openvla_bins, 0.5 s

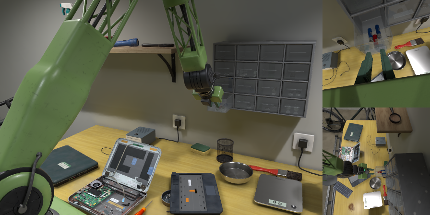R 234 -9 1115, 42 42 81, 86 11 -50, 22. Base. Camera 667, -4 -96 -29

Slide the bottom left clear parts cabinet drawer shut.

155 114 170 133 129 126 54 128 128 128
